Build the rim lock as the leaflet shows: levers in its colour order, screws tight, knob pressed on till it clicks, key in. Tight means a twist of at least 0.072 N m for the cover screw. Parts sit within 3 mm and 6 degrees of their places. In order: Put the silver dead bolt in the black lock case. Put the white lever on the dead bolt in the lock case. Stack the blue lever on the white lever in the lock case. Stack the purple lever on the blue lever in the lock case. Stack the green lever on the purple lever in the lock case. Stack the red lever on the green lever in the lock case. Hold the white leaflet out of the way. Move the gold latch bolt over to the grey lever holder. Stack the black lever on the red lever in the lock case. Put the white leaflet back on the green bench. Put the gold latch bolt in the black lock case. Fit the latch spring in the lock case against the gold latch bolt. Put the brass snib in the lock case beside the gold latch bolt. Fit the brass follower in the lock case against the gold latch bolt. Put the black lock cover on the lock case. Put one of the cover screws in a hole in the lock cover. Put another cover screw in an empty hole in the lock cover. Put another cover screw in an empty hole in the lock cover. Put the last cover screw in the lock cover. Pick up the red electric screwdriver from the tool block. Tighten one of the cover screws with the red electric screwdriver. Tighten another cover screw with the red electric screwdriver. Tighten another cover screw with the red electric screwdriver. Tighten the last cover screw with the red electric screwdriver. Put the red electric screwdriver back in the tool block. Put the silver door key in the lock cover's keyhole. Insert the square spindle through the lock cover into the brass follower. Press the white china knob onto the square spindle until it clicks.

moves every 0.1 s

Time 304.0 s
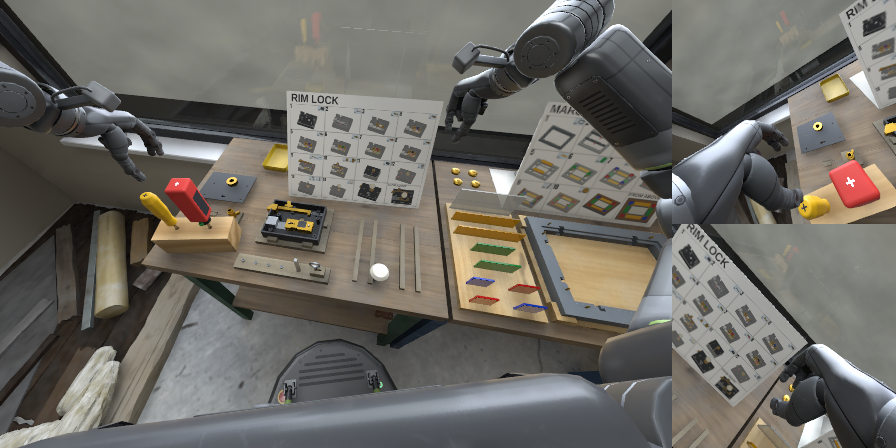C554 R568569368503600499491501600014t515526624i516567625m506543574r490540566l479539560e620550293 L402577348500600500510500401066t515494624i524413626m506413625r490460566l478461559e369556259 E494551

R526488499
R515492499500499500500
R507496499
hold
hold
hold
R500499499
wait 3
R500499499
hold
R499499499
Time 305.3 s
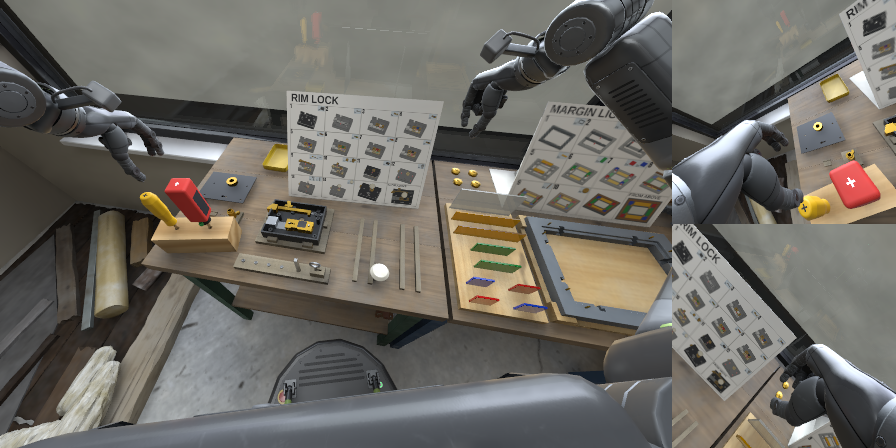C554 R574567368503600499490502599014t515526624i516567625m506543574r490540566l479539560e623549290 L402577348500600500510500401066t515494624i524413626m506413625r490460566l478461559e369556259 E494551

hold
hold
hold
B500501499
B499505494
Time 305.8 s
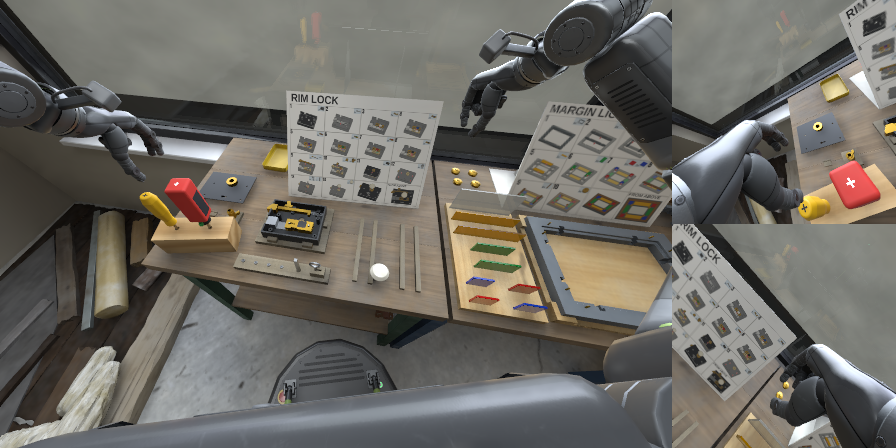C554 R574567368503600499490502599014t515526624i516567625m506543574r490540566l479539560e623549290 L402577348500600500510500401066t515494624i524413626m506413625r490460566l478461559e369556258 E494551

B497513485
B496522475
B494531466
B493539458
B492546451
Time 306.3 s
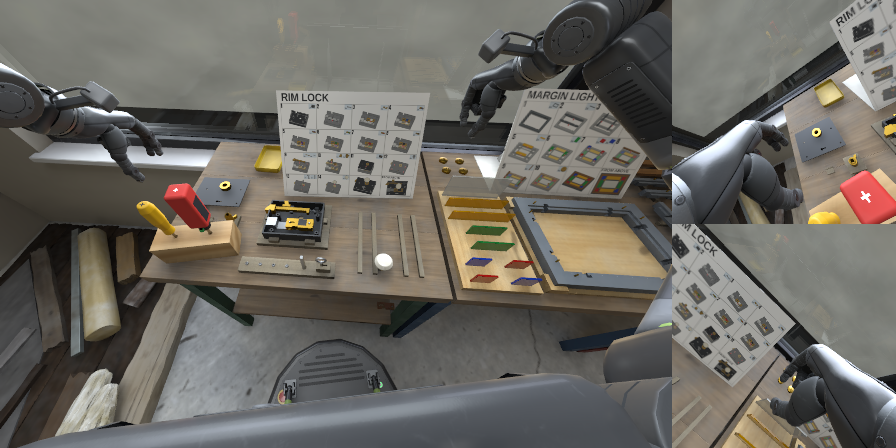C554 R573567368503600499490501599014t515526624i516567625m506543574r490540566l479539560e623549293 L401576348500600500510500401066t515494624i524413626m506413625r490460566l478461559e370556257 E494551

B492551444
B491557437
B490562431
B490565428
B490568425
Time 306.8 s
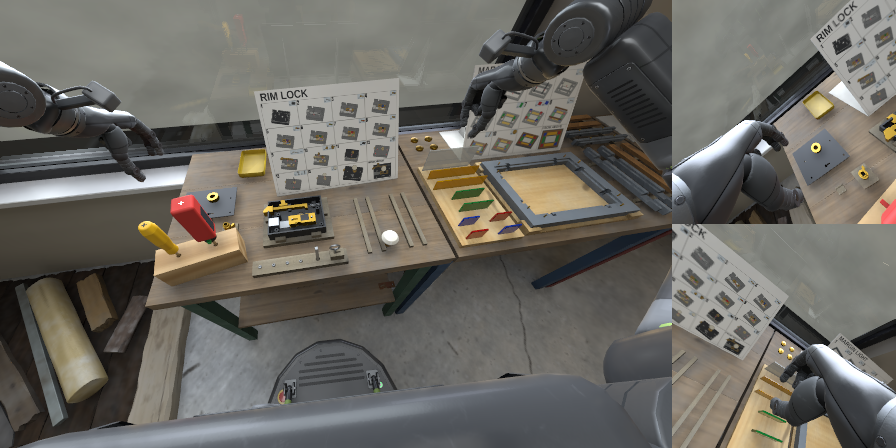C554 R574567368502600499490501599014t515526624i516567625m506543574r490540566l479539560e624549295 L402576348500600500510500401066t515494624i524413626m506413625r490460566l478461559e371556256 E494551

B490568425
B490569425
B490568426
B491565428
B491562431
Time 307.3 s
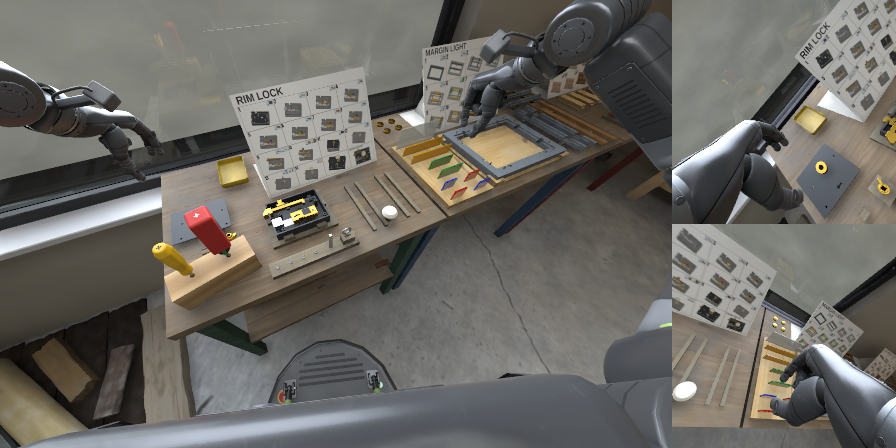C554 R574567369503600499490501599014t515526624i516567625m506543574r490540566l479539560e625549294 L402577348500600500510500401066t515494624i524413626m506413625r490460566l478461559e372556257 E494551

B491559436
B491554441
B492547448
B493539457
B495531466
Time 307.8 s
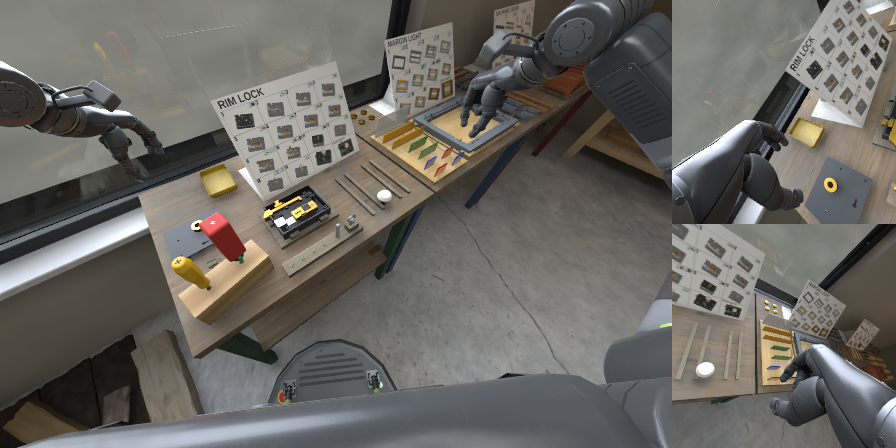C554 R574567368503600499490501599014t515526624i516567625m506543574r490540566l479539560e625549292 L402577348500600500510500401066t515494624i524413626m506413625r490460566l478461559e372556258 E494551

B496524473
B497515482
B498507492
hold
hold
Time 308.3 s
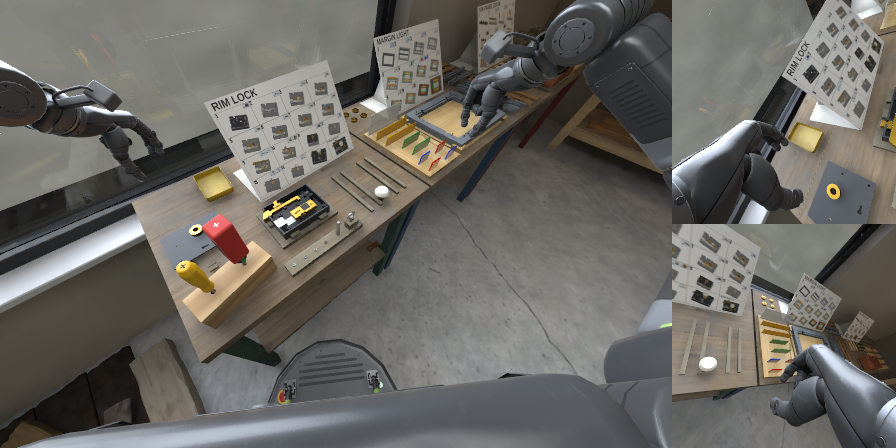C554 R574567368503600499490502599014t515526624i516567625m506543574r490540566l479539560e623549290 L402577348500600500510500401066t515494624i524413626m506413625r490460566l478461559e370556259 E494551

hold
hold
hold
hold
hold
hold
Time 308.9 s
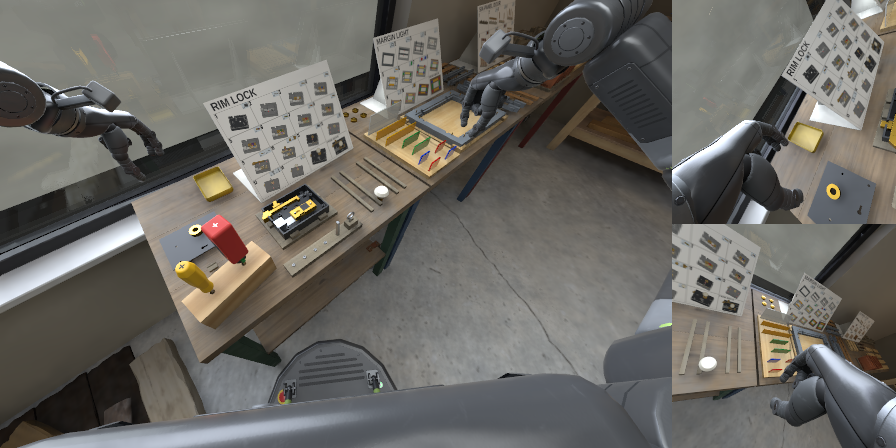C554 R574567368503600499490502599014t515526624i516567625m506543574r490540566l479539560e623549290 L402577348500600500510500401066t515494624i524413626m506413625r490460566l478461559e369556259 E494551

L503502497500503500500t500495500i500503500m500505500
L507507494500508500500t500490500i500508500m500511500
L513514490500514500500t500488500i500510500m500512500
L518519487500520500500t500489500i500510500m500512500
L523526484500527500500t500491500m500505500
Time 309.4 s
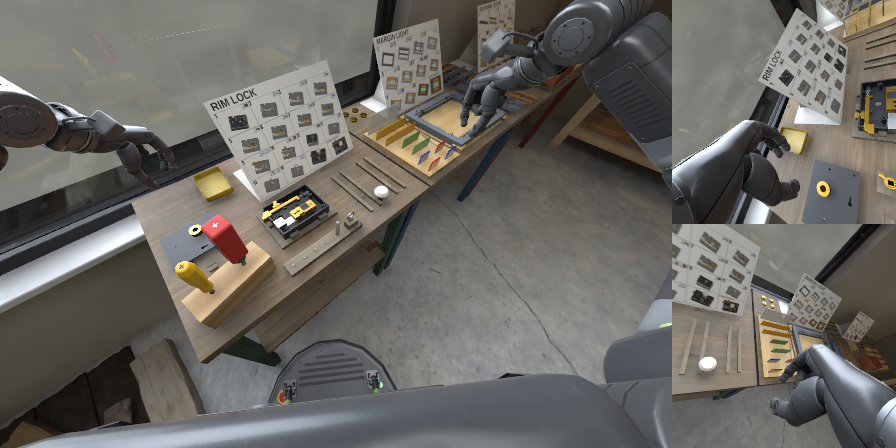C554 R574567368503600499490502599014t515526624i516567625m506543574r490540566l479539560e623549290 L408583344499600500487500401039t515480625i524425626m506428626r490460566l478461559e368557255 E494551

L526530482500531500500t500497500i500507500m500504500
L528533480500533499500t500497500
L528532480500532499500t500495499i499505499m500504499r500500499
L529533480500533499500t500499500i500501500m500501500r499500500
L528532481500533500500i500499500r499500500
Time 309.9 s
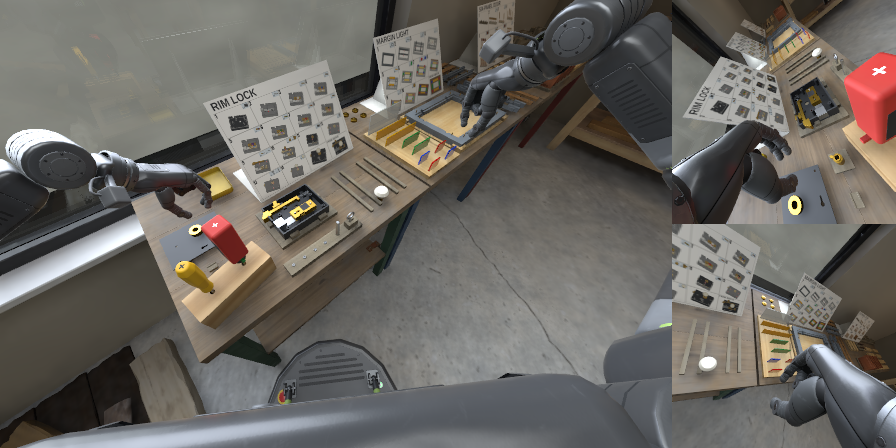C554 R574567368503600499490502599014t515526624i516567625m506543574r490540566l479539560e623549290 L422601335500600500434500425029t515475624i524431626m506431625r490460566l478461559e368562251 E494551

L528533482500533500500m500499500r500500501
L526532482500531499500
L522530485500526499500e505512508
L517527488500520500500
L511522493500512500500
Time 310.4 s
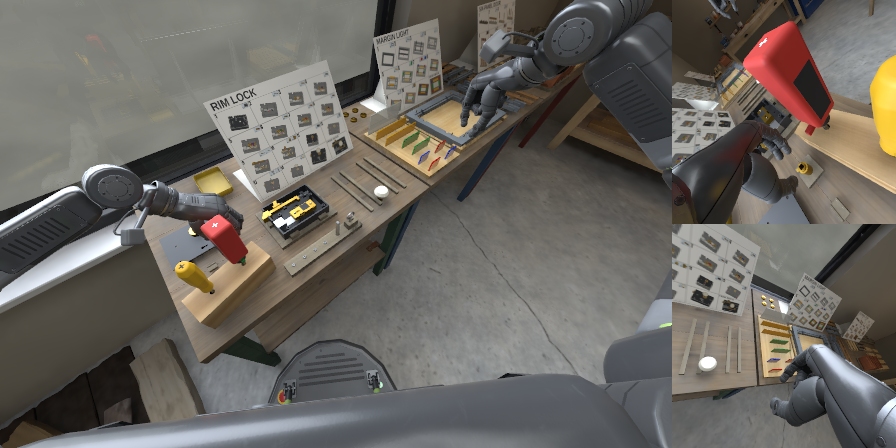C554 R574567368503600499490502599014t515526624i516567625m506543574r490540566l479539560e623549290 L434617327500600500407500462031t515476625i524430626m506430625r490460566l478461559e370568255 E494551

L505517495500506500500
L502512497
L500506499
hold
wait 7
L500500499
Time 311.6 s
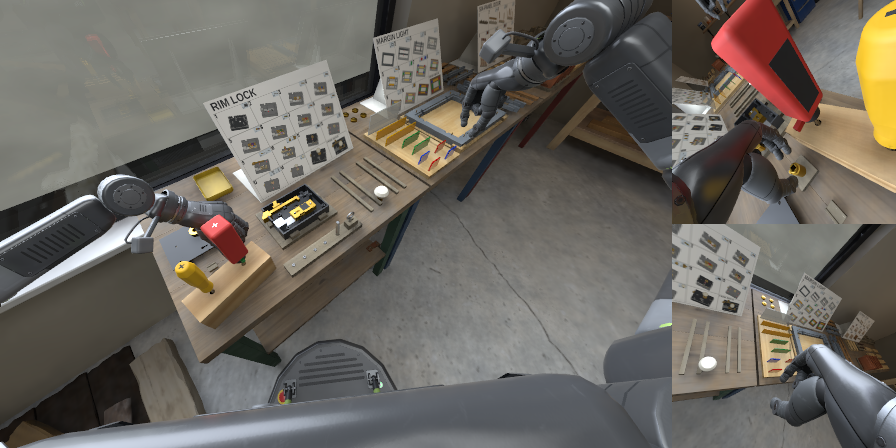C554 R574567368503600499490502599014t515526624i516567625m506543574r490540566l479539560e623549290 L435621327500600500406500465031t515476625i524430626m506430625r490460566l478461559e371571255 E494551

L499500499
hold
hold
hold
L499500500500502500500
L499500500500505500500
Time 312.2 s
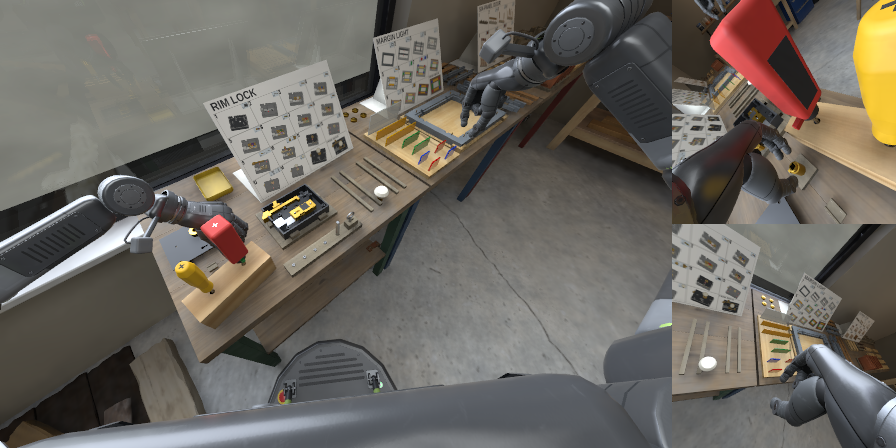C554 R574567368503600499490502599014t515526624i516567625m506543574r490540566l479539560e623549290 L434622327500600500406500467031t515476625i524430626m506430625r490460566l478461559e371571255 E494551

L500500499501508500500
L500501499501510500500
L500504499500509500500
L500506500500507500500
L500510499
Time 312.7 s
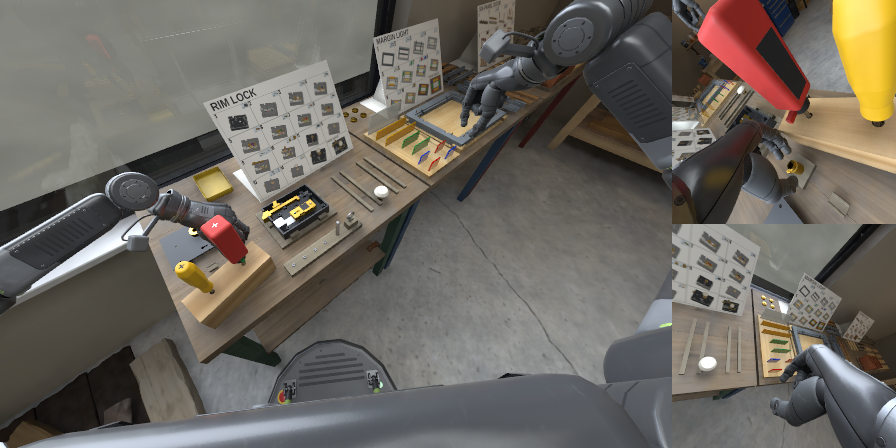C554 R574567368503600499490502599014t515526624i516567625m506543574r490540566l479539560e623549290 L434624327500600500402500481031t515476625i524430626m506430625r490460566l478461559e373573258 E494551

L500512499
L500511499
L500507499
L500504499
hold
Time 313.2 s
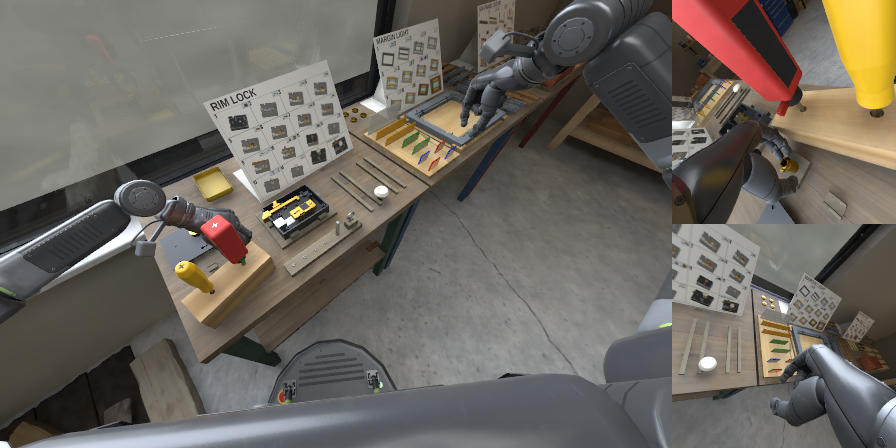C554 R574567368503600499490502599014t515526624i516567625m506543574r490540566l479539560e623549290 L434629327500600500402500481031t515476625i524430626m506430625r490460566l478461559e373575258 E494551

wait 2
Lt500494500i500506500m500505500
hold
Lt500494500i500507500m500505500
Lt500495500i500507500m500505500
Lt500496500i500507500m500505500
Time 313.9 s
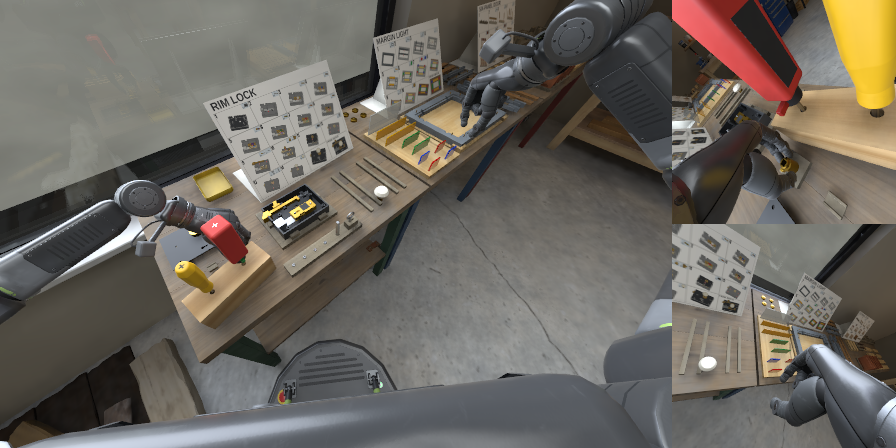C554 R574567368503600499490502599014t515526624i516567625m506543574r490540566l479539560e623549290 L434629327500600500402500481017t515469625i524438626m506437625r490460566l478461559e373575258 E494551

Lt500495500i500507499m500505500
Lt500500499i499501499m500505500
Lt501490497i498507498m500503498r500500499
Lt502480493i498511496m500506496r500500497l501499498
Lt502479493m500506496
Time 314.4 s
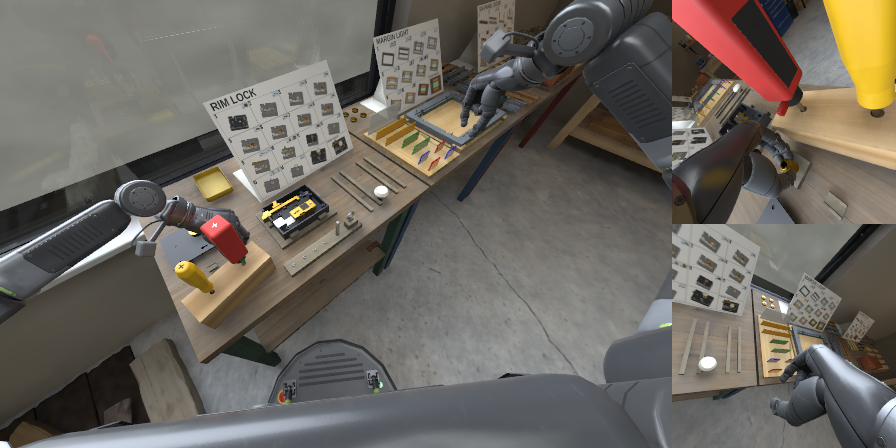C554 R574567368503600499490502599014t515526624i516567625m506543574r490540566l479539560e623549290 L434629327500600500402500481012t515468624i524441626m506440625r490460565l479461559e373575258 E494551

L500498499t502481494r500500497l501499497
L500496499r500500497
L500493499t503482494m499507497r500500497l500500498
L500490499r500500497l500500498
L500488499
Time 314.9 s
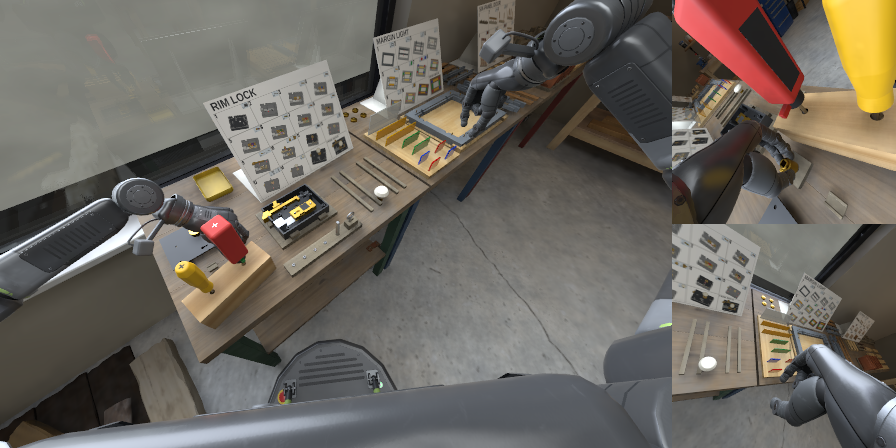C554 R574567368503600499490502599014t515526624i516567625m506543574r490540566l479539560e623549290 L434627327500600500402500481011t514467624i525441626m506440625r490460561l479460555e373574258 E494551

L500487499r500499497l500499498
L500487499
L500487499
L500487499t503483494r500499498l500499498
L500487499
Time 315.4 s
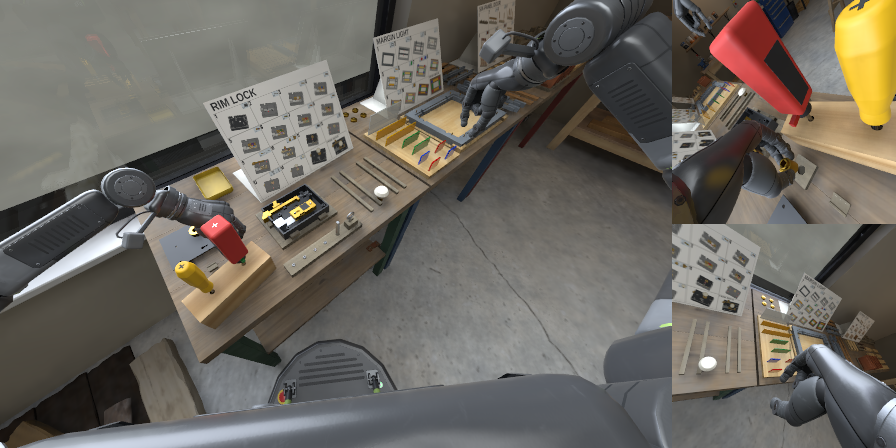C554 R574567368503600499490502599014t515526624i516567625m506543574r490540566l479539560e623549290 L434621327500600500402500481011t514467624i525441626m505440625r490459558l478459552e372572258 E494551

L500489500
L500492500i497511496r499499499
L500495499
hold
hold
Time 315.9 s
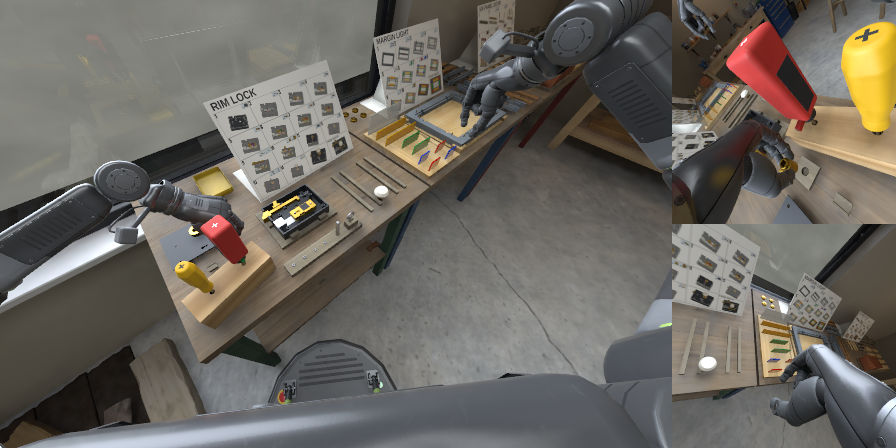C554 R574567368503600499490502599014t515526624i516567625m506543574r490540566l479539560e623549290 L434617327500600500402500481011t515466624i524441626m505440625r490458556l478458551e372571258 E494551

Lt503482494m500508497r500499500
hold
Lt503481493i497512495m500509496
Lt503480493
hold
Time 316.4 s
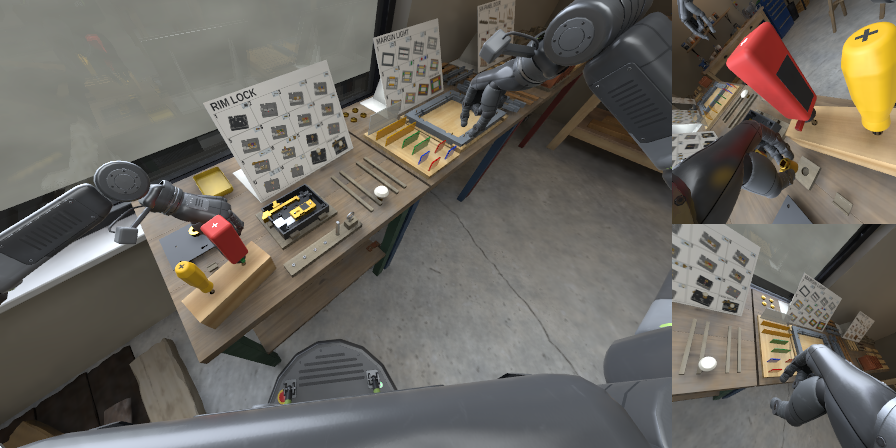C554 R574567368503600499490502599014t515526624i516567625m506543574r490540566l479539560e623549290 L434617327500600500402500481011t515466624i524441626m505440625r490457556l478458551e372571258 E494551

Li497513496
Lt504479492i497513495
Lt504478492m500510496
L502499501i497514495
L506498505t503477491m501510495
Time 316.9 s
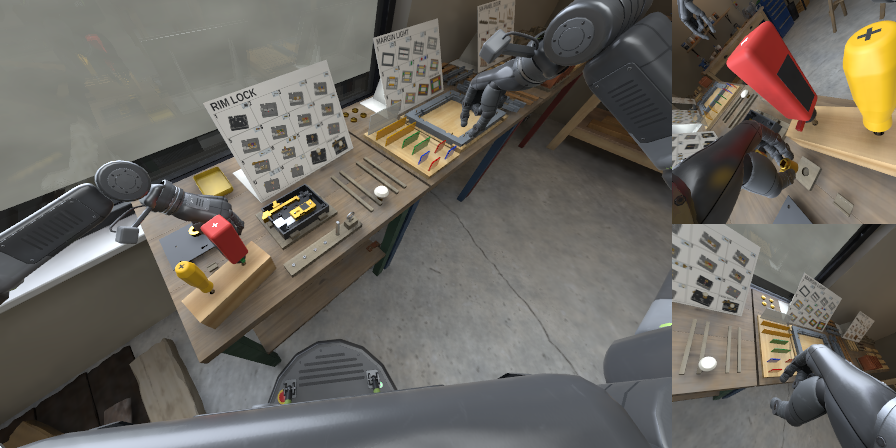C554 R574567368503600499490502599014t515526624i516567625m506543574r490540566l479539560e623549290 L435617327500600500402500481011t515466624i524441626m505441625r490457556l478458551e372571258 E494551

L513498512
L520498520500500501500t503476491i497515494m500510495e513504526
L527497527499499501500e519504534
L533497533
L537497536500499501500
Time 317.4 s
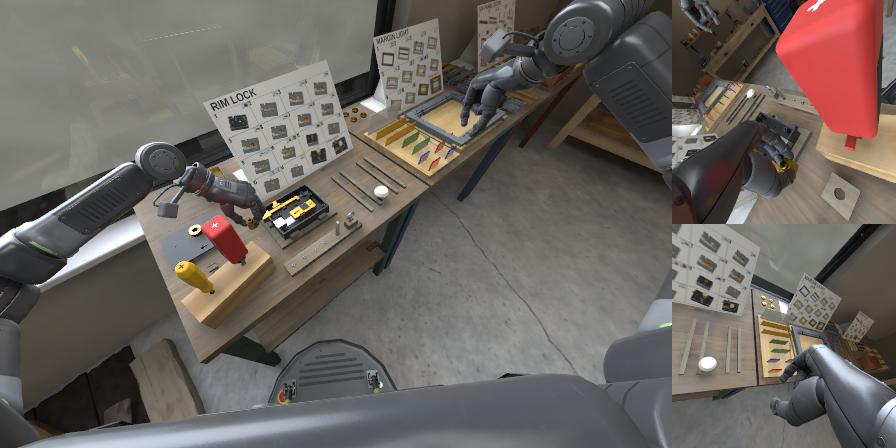C554 R574567368503600499490502599014t515526624i516567625m506543574r490540566l479539560e623549290 L448617340499600499402499480011t515466624i524441626m506440625r490457556l478458551e381574273 E494551

L538497536500499501500
L539496537500498501500
L537497536500498501500
L533498532500499501500
L528500527
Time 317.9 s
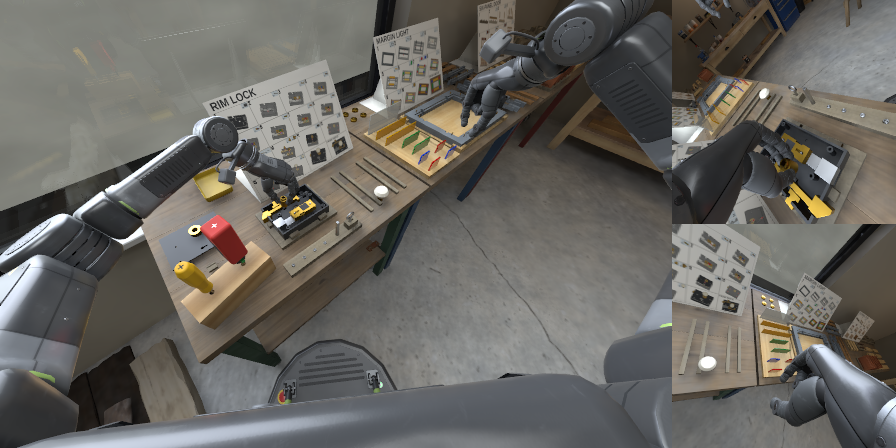C554 R574567368503600499490502599014t515526624i516567625m506543574r490540566l479539560e623549289 L466616359497600497403497478011t515466624i524441626m506440625r490457556l478458551e400575292 E494551

L520504519
L512507512501499500500
L505508506
L501509501
L500507499
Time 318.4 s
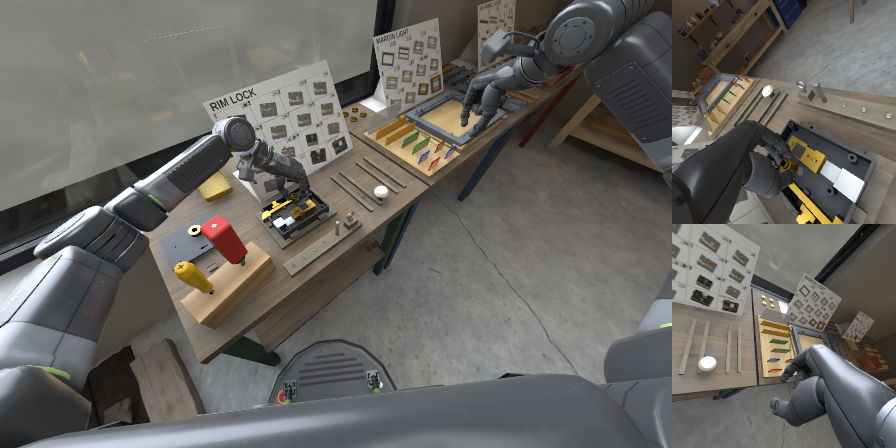C554 R574567368503600499490502599014t515526624i516567625m506543574r490540566l479539560e623549289 L471620364497600498403497477011t515466624i524441626m506440625r490457556l478458551e408576297 E494551

L499505499
L499502499
hold
hold
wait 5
Lt502476491m500511495
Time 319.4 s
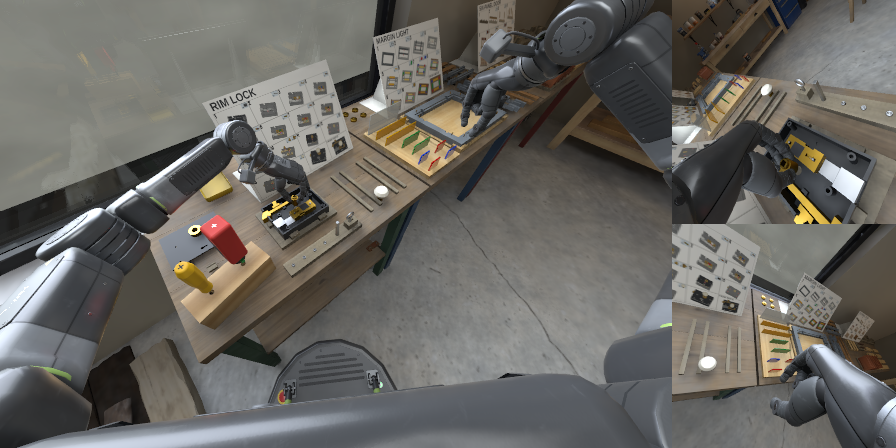C554 R574567368503600499490502599014t515526624i516567625m506543574r490540566l479539560e623549289 L471622364497600498403497477011t515466624i524441626m506440625r490457556l478458551e408577297 E494551

hold
hold
hold
L498499499
L498499499499500499500
L498501498499500498500
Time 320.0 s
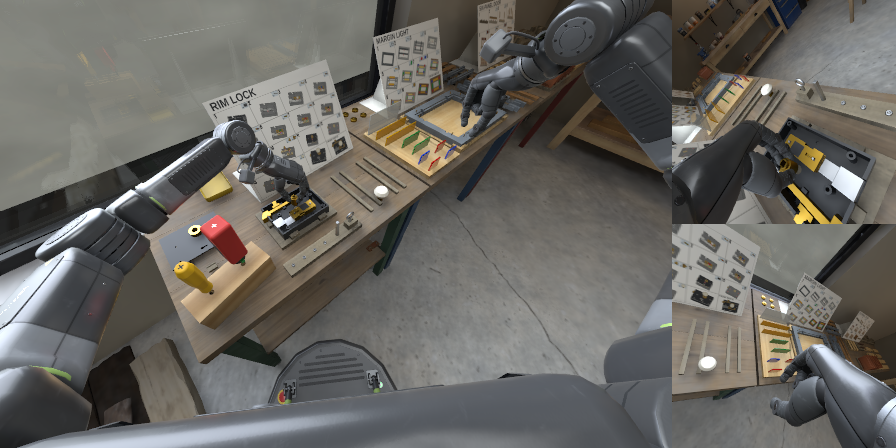C554 R574567368503600499490502599014t515526624i516567625m506543574r490540566l479539560e623549289 L471622364498600497403497477011t515466624i524441626m506440625r490457556l478458551e408577297 E494551

L498502498499500498500
L498503499
L499503500500500499500
L500504499e500499500
L499503499
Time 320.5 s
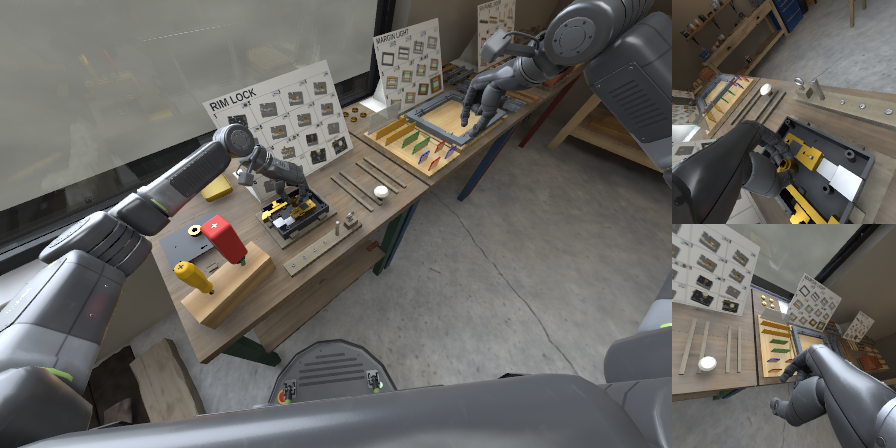C554 R574567368503600499490502599014t515526624i516567625m506543574r490540566l479539560e623549289 L471624364500600496403499477011t515466624i524441626m506440625r490457556l478458551e408578296 E494551

L499503499
L499503500
L499499499
hold
hold
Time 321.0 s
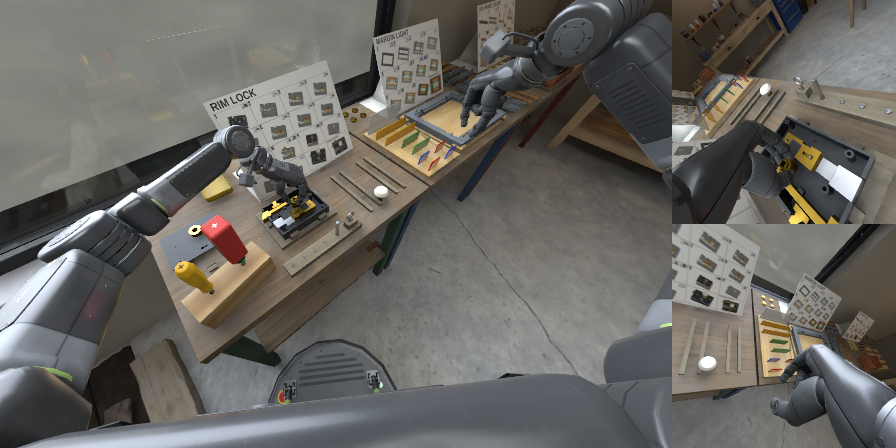C554 R574567368503600499490502599014t515526624i516567625m506543574r490540566l479539560e623549289 L470624364500600496403499477011t514466624i524442626m506440625r490457556l478458551e408578296 E494551

hold
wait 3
L499499499500501500500
L500498499500502499500
L500499500499502499500
L500500500499501499500
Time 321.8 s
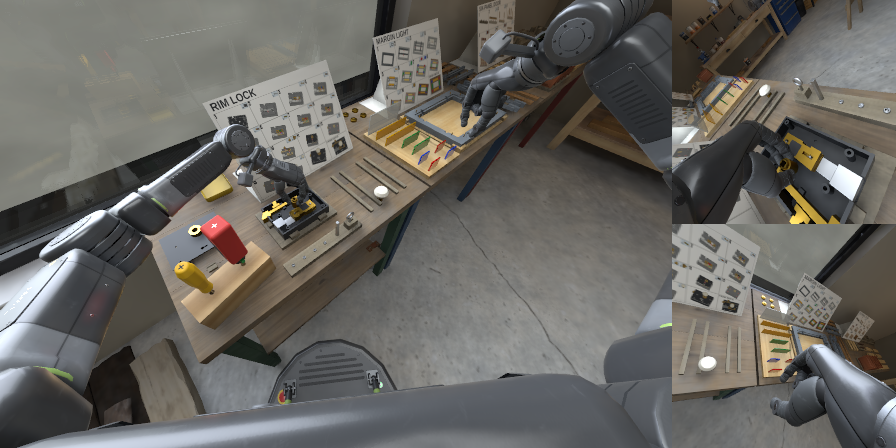C554 R574567368503600499490502599014t515526624i516567625m506543574r490540566l479539560e623549289 L471624364501600496402500479011t514466624i524442626m506440625r490457556l478458551e409578297 E494551

L500502500
L499504499
L499499499
L499499498
hold
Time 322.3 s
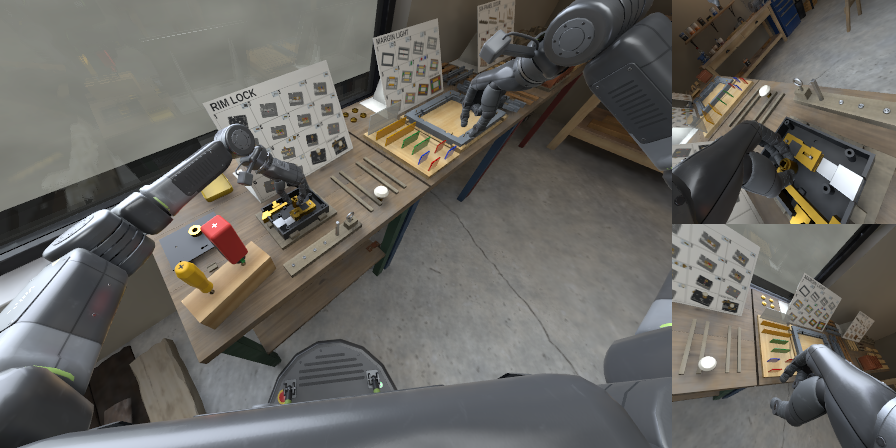C554 R574567368503600499490502599014t515526624i516567625m506543574r490540566l479539560e623549289 L471624364501600495402500479011t514467624i524442626m506440625r490457556l478458551e409578297 E494551

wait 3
L499501498
L498501499
hold
L498501498
L498501497
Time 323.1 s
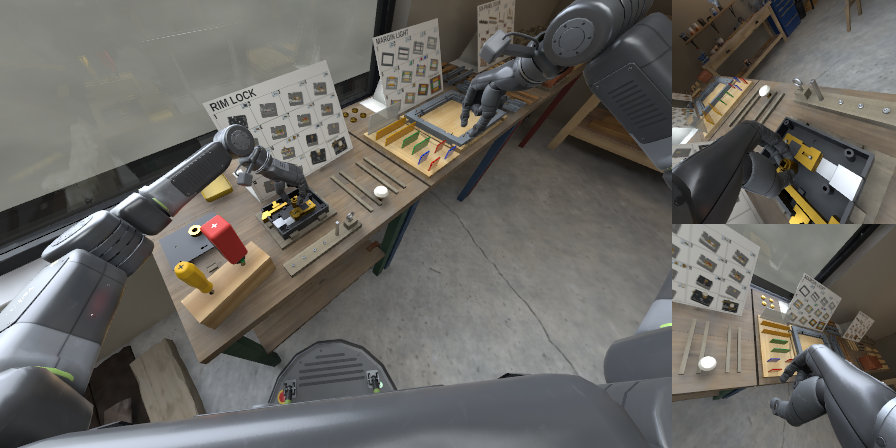C554 R574567368503600499490502599014t515526624i516567625m506543574r490540566l479539560e622549289 L470624364501600495402500479011t514467624i524442626m506440625r490457556l478458551e408578297 E494551

L499501497
Lt504476490m500511494
L500501498
L501501498
L501501499
hold
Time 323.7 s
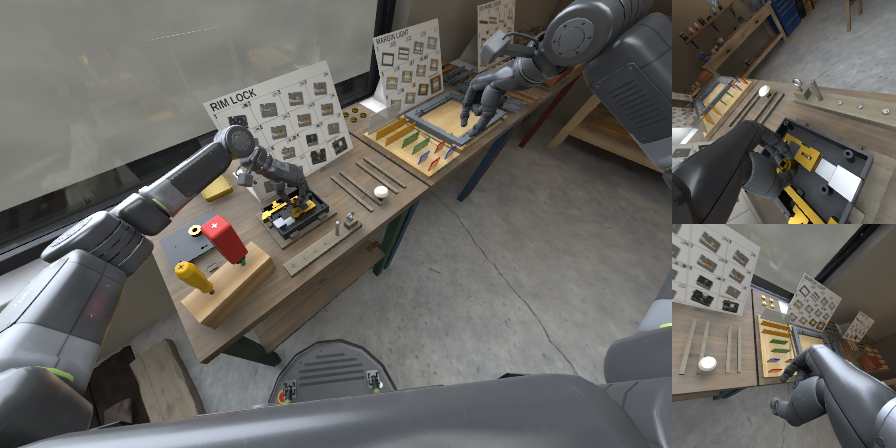C554 R574567368503600499490502599014t515526624i516567625m506543574r490540566l479539560e623549289 L471624364501600495402500479011t514467624i524442625m506440624r490457556l478458551e409578297 E494551

L500501500
L499501500
L499501499
hold
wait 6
L498501499500501500500
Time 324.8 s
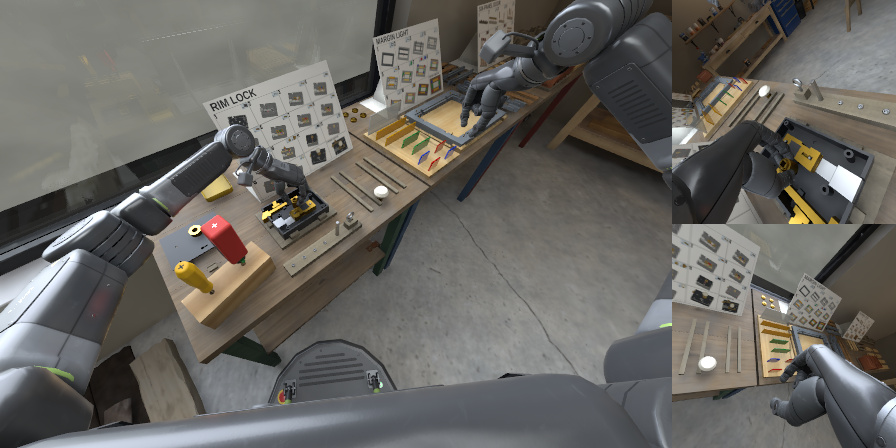C554 R574567368503600499490502599014t515526624i516567625m506543574r490540566l479539560e623549290 L471624364501600495402500479011t514467624i524442625m506440624r490457556l478458551e409578297 E494551

L498501499500502499500
L499503499500503499500
L499504499500502499500
L499499499500500500500t505476491i497513495
L499499499500500500500
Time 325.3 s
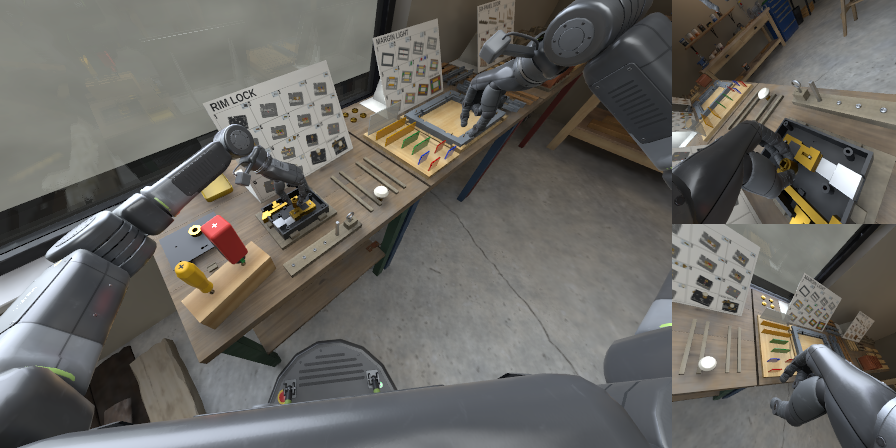C554 R574567368503600499490501599014t515526624i516567625m506543574r490540566l479539560e623549290 L471625364503600495402502482011t514467624i524442626m506440624r490457556l478458551e409578297 E494551

L499499499
hold
hold
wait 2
L499499499500501500500
L499498500
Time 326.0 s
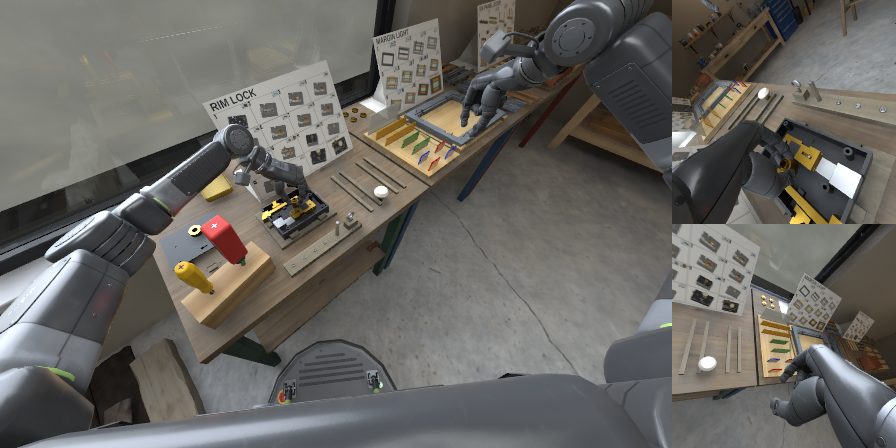C554 R574567368503600499490502599014t515526624i516567625m506543574r490540566l479539560e623549289 L471624364503600495402502482011t515467624i524441626m506440624r490457556l478458551e409578297 E494551

L500498501
L500500501
L500502500
L499503499499500500500
L499499499500500500500
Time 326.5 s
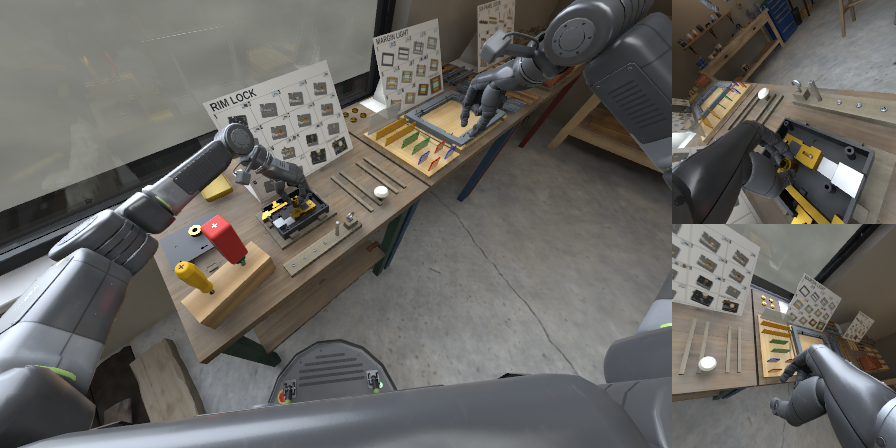C554 R574567368503600499490501599014t515526624i516567625m506543574r490540566l479539560e623549290 L471625364503600494401502483011t515467624i524441626m506441624r490457556l478458551e410578298 E494551

L499499498
hold
hold
hold
hold
L499501499
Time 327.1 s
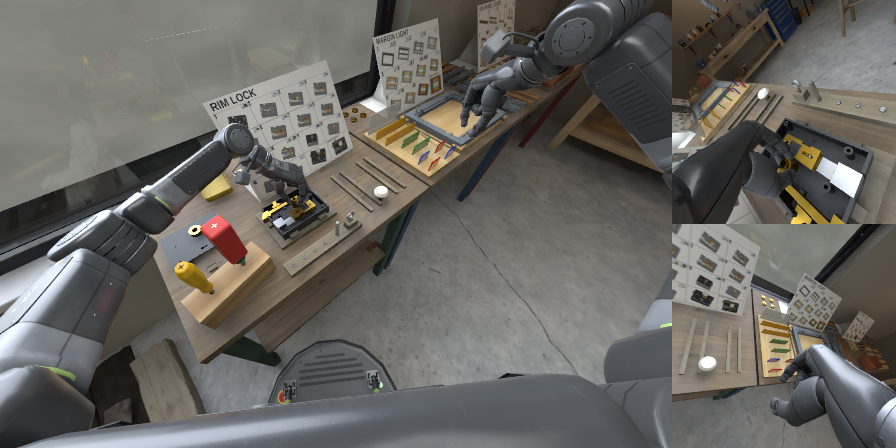C554 R574567368503600499490502599014t515526624i516567625m506543574r490540566l479539560e623549289 L471624364503600495401502483011t515467624i524441626m506440624r490457556l478458551e410578297 E494551

Lt502476491
L498501499
L498501498
L498501497
L499501497
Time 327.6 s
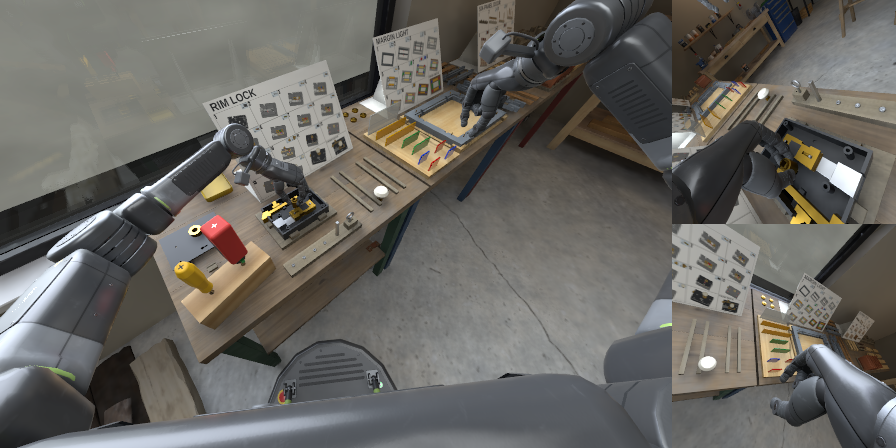C554 R574567368503600499490502599014t515526624i516567625m506543574r490540566l479539560e622549289 L470625364503600495402502483011t515467624i523441626m506440624r490457556l478458551e409578297 E494551

hold
L500501498
L501501498
L501501499
hold
L500501500
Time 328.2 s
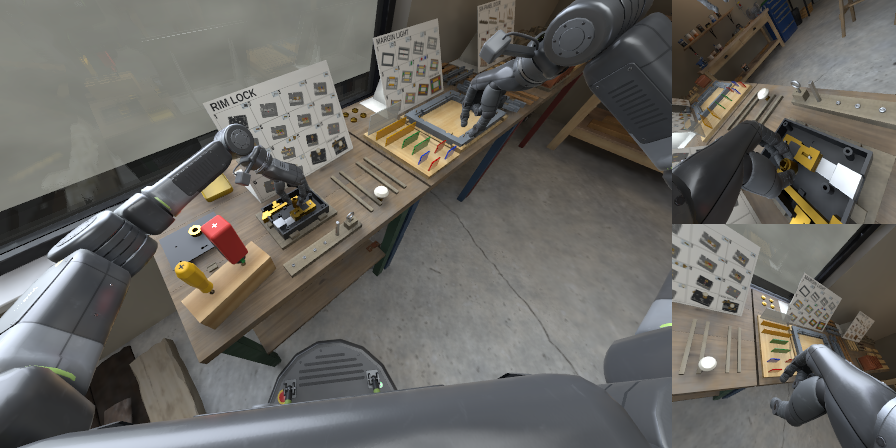C554 R574567368503600499490502599014t515526624i516567625m506543574r490540566l479539560e623549290 L471625364503600495402502483011t514467624i523442626m506440624r490457556l478458551e410578297 E494551

L499501500
L499501499
hold
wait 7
L499502499499501501500
L499503499
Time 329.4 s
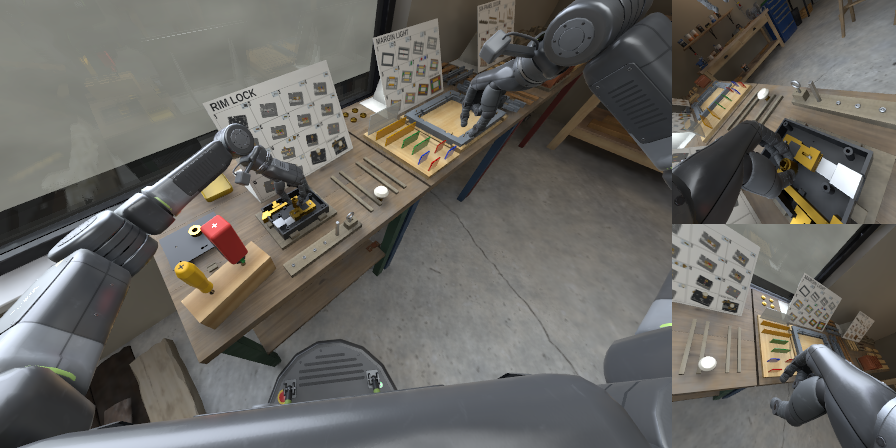C554 R574567368503600499490502599014t515526624i516567625m506543574r490540566l479539560e623549290 L471625364503600494401502483011t514467624i523442626m506440624r490457556l478458551e410578297 E494551

L499504499
L499499499500500500500
hold
hold
hold
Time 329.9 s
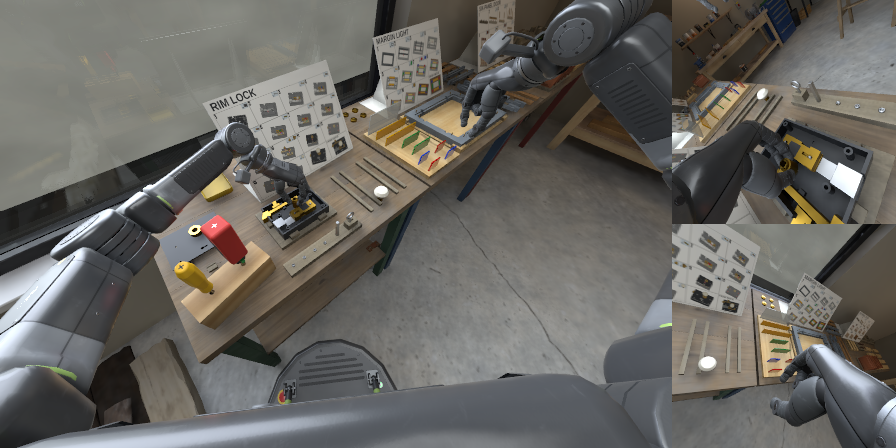C554 R574567368503600499490502599014t515526624i516567625m506543574r490540566l479539560e623549289 L471624364503600494401502484011t514467624i524442626m506440624r490457556l478458551e411578297 E494551

hold
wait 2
L498499499500500499500
L497499500499500496500
L496500501498500494500
L496501501497500493500
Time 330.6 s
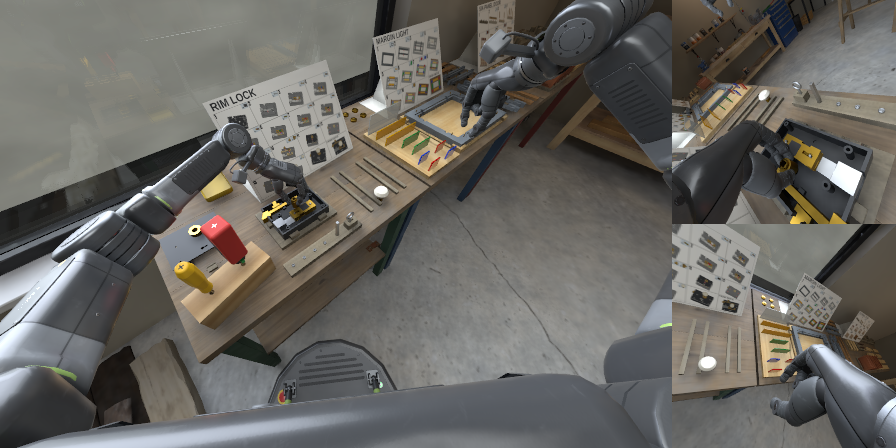C554 R574567368503600499490502599014t515526624i516567625m506543574r490540566l479539560e623549289 L470625364507599492402506484011t514467624i524441626m506440624r490457556l478458551e411579297 E494551

L497502500497500494500
L498502500498500496500
L499501500499500498500
L499501500t504476491
L499501500
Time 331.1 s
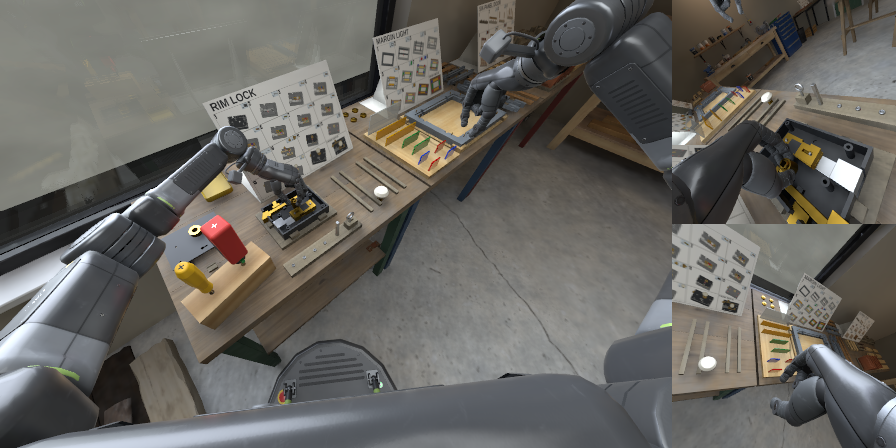C554 R574567368503600499490502599014t515526624i516567625m506543574r490540566l479539560e623549289 L470626365514598489402512483011t514467624i524441626m506440624r490457556l478458551e412580297 E494551

L499501499501500500500
L500501499501500501500
L500500498501500502500
L500501498501500503500
hold
